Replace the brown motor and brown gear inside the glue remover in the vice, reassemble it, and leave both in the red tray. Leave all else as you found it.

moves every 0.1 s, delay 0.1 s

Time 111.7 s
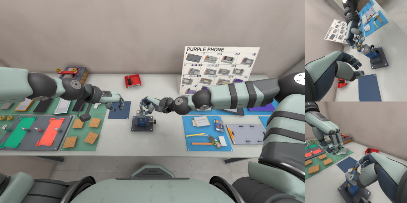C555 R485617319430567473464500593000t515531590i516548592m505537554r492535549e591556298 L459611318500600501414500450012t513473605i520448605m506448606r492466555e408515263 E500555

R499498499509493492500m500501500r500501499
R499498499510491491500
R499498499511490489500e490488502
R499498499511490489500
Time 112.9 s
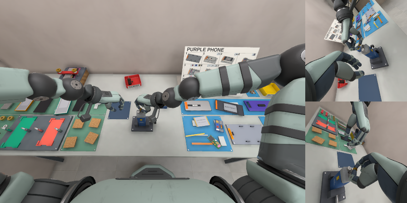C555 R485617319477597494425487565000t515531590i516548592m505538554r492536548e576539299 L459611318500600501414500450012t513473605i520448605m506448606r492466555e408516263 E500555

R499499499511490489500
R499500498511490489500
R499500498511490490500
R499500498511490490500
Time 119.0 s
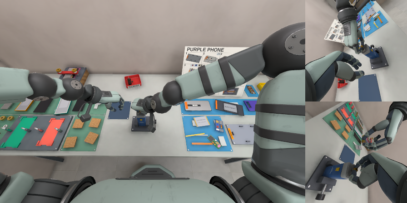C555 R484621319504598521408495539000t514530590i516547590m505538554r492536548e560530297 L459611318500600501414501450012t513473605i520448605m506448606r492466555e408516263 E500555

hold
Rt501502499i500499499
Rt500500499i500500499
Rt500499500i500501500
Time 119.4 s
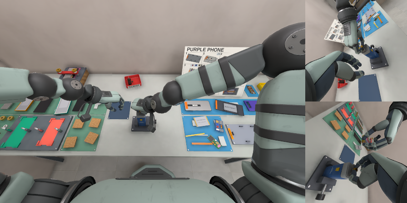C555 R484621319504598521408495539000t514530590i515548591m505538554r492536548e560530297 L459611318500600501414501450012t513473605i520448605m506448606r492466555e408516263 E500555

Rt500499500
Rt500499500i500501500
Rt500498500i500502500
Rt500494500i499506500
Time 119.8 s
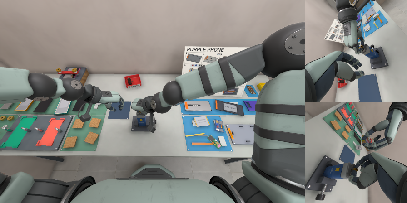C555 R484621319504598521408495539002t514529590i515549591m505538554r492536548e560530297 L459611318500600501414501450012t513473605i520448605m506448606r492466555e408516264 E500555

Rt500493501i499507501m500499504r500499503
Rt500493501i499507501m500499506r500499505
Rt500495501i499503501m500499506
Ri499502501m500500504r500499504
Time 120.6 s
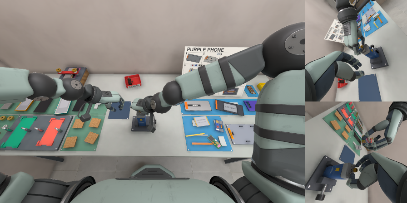C555 R484621319504598521408495539013t514520590i514556591m505536562r492533555e560530297 L459611318500600501414501450012t513473605i520448605m506448606r492466555e408516264 E500555

Rt500502500
hold
R501496500t499497500i499506501
R501488500t498491501i498511500
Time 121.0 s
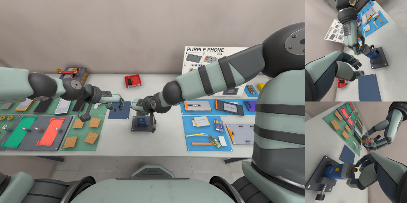C555 R484621319504598521408495539013t515521590i514557592m505537562r492533555e560530297 L459611318500600501414501450012t513473605i520448605m506448606r492466555e408516264 E500555

R504485503499503502500t497489500i498512499
R510489509496507506500t499490501i499510500e520505499
R515495516494510509500e528513503 L507499499
R517501520493512510500i500502501e528517505 L520498501
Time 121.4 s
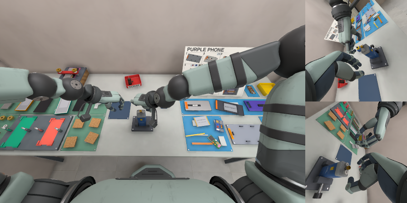C555 R487616323500599517411492545030t513510591i513570592m505537562r492533555e566529296 L459611319500600501414501450012t513473605i520448605m506448606r492466555e409515264 E500555

R519505522493513510500 L530498502
R519507522493513511500 L534498503499500501500
R519508520492513511500 L534498502
R519509518492514511500 L532500500
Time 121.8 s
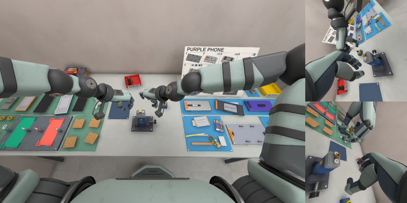C555 R494618332486599507424485563032t513508592i513571592m505537562r492533555e577537297 L472611320499600500414499450012t513473605i520448605m506448606r492466555e416514268 E500555

R519510516493514511500 L527502499
R520511516493513511500 L522503499
R521512516493513511500 L516503499
R522512514493513511500
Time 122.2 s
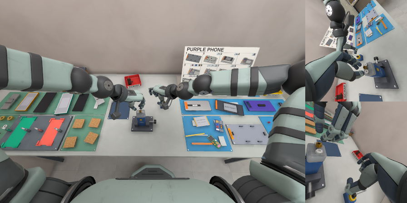C555 R502623340471596499441482579032t513508592i513571592m505537562r492533555e587546297 L483612320499600500414499450012t513473605i520448605m506448606r492466555e425513274 E500555

R522513512492513511500 L501500499
R521514511492513511500
R521514510493513510500
R522516508493514510500
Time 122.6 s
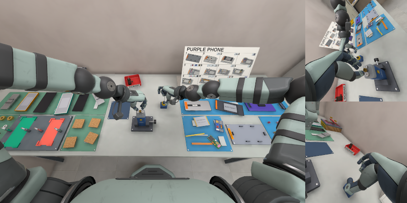C555 R511629345455589496461485591032t513508592i513571592m505537562r492533555e596554294 L484612320499600500414499450012t513473605i520448605m506448606r492466555e426513275 E500555

R522517507493514511500
R522518505492513511500
R520519503492513511500
R517521501493513511500e510524493
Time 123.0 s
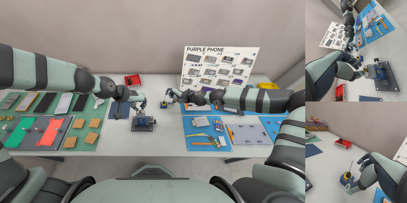C555 R521637349440580497483492598032t513508592i513571592m505537562r492533555e603563291 L484612320499600500414499450012t513473605i520448605m506448606r492466555e426513275 E500555

R510521500494512509500e505522497
R503518499495510507500e501517501
R498511499496506505500e499511502
Re498506502
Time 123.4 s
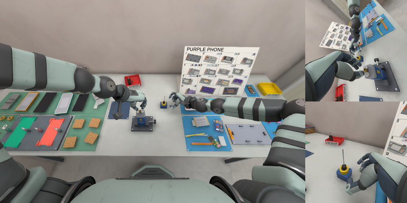C555 R524645349430571500500500600032t513508592i513571592m505537562r492533555e605572289 L484612320499600500414499450012t513473605i520448605m506448606r492466555e426513275 E500555

R498501499
hold
hold
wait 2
R498499499
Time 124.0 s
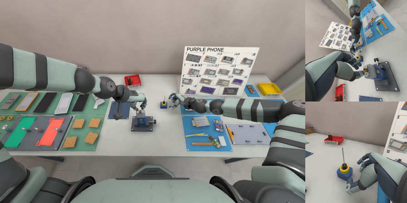C555 R524646349429571500501501600032t513508592i513571592m505537562r492533555e605573289 L484612320499600500414499450012t513473605i520448605m506448606r492466555e426513275 E500555

hold
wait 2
Rt500499501i500501502
Rt500497506i501505507m499501510
Rt501491511i503512511m499510528
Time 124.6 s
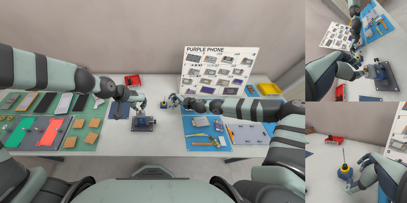C555 R523646349429571500501501600033t513508592i513571594m505537563r492533555e605573289 L484612320499600500414499450012t513473605i520448605m506448606r492466555e426513275 E500555

Rt501485511i504515510m499535540
Rt500486506i506512505m501547532
Rm501541517
Rt499495499i503501500m501526503
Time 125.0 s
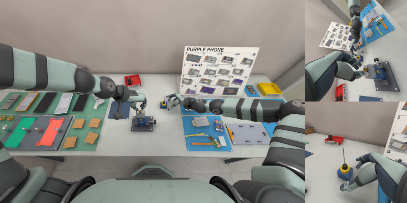C555 R523646349429571500501501600074t514493604i518589604m504572605r492533555e605573289 L484612320499600500414499450012t513473605i520448605m506448606r492466555e426513275 E500555

hold
hold
hold
hold
Rt500508501i500497501m500497500 L499504498500497499500
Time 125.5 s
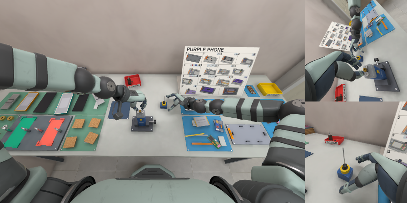C555 R523646349429571500501501600081t513489603i520589604m505589605r492533555e605573289 L484612320499600500414499450012t513473605i520448605m506448606r492466555e426513275 E500555

Rt500512501i500493501m500493500 L498508498500495499500
R499499499t500514501i500490501m500490500 L498510499501496499500
Rt500512500i500489500m500489500 L499510499
Rt500506500i500490500m500489500 L499508498
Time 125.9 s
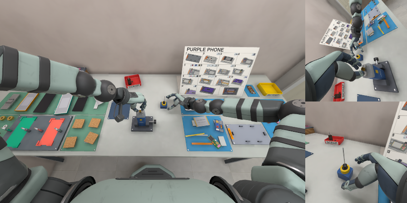C555 R523646349429571500501501600070t513500604i519582606m505583605r492533555e605573289 L483615320501600500416501446012t513473605i520448605m506448606r492466555e426514277 E500555

Ri500499500m500499500 L499505499
Rt500512500i500497500m500495500r500500499 L500502499
Rt500502500i501500500m500499500r500500501
Ri500497500m500495500 L499501499500502500500
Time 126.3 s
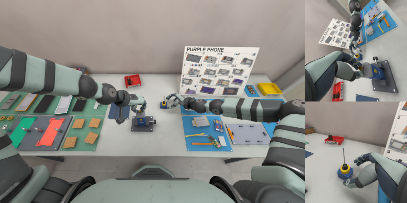C555 R523646349429571500501501600055t513508604i519575606m505576605r492533555e605573289 L483617320501600501416501445012t513473605i520449605m506448606r492466555e427515279 E500555

Rt500499500i501500500m500499500r500500501 L499501499500504500500
Rt500498500i500497500m500498500 L499501499500504500500
L499501499499504501500
L499501499499503501500i500499501
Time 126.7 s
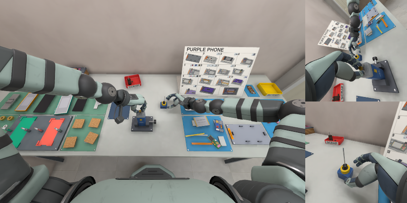C555 R523646349429571500501501600050t513510604i520573606m505572605r492533556e605573290 L483618320501600501414501449012t513473605i520449605m506448606r492466555e426516279 E500555

hold
hold
hold
Li501498500
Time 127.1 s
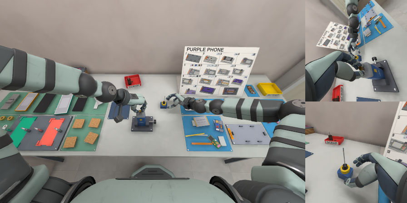C555 R523646349429571500501501600050t513509604i520571606m505571605r492533556e605573290 L483617320500600500413500451012t513473605i520449606m506448606r492466555e426516279 E500555

hold
L499501498500501500500i501497500
L499501498500503500500
L499500499500504500500
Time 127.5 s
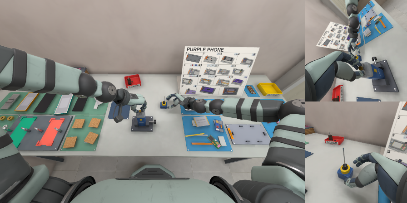C555 R523646349429571500501501600050t513509604i520571606m505571605r492533556e605573290 L483617320501600500412501452012t513473605i520449605m506448606r492466555e426516279 E500555

L500500499500505500500
L500501499500505500500
L500501499500504500500
Li500499501
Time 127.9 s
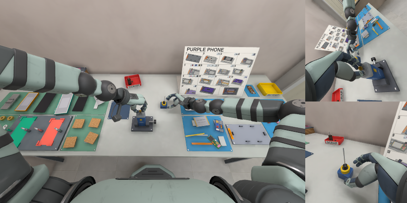C555 R523646349429571500501501600050t513509604i520571606m505571605r492533556e605573290 L483618320501600500409501458013t513473605i520448605m506448606r492466555e425517280 E500555

L499500499500501501500
hold
hold
L499501499500502500500
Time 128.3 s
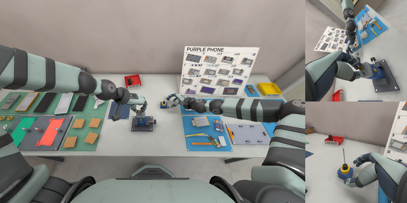C555 R523646349429571500501501600050t513509604i520571606m505571605r492533556e605573290 L483617320500600500408500460013t513473605i520448606m506448606r492466555e425517280 E500555

L499502499500503500500i500499500
L499505498
L498509498i500499500
L497513498
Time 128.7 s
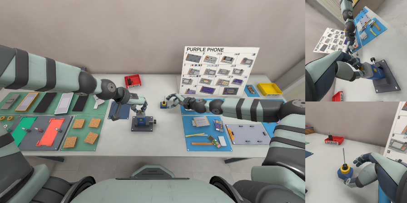C555 R523646349429571500501501600050t513509604i520571606m505571605r492533556e605573290 L484618320501600500407501462013t513473605i520448605m506448606r492466555e425517281 E500555

L496515498
L496515498
L496514498t500498499
L497507498t500497499
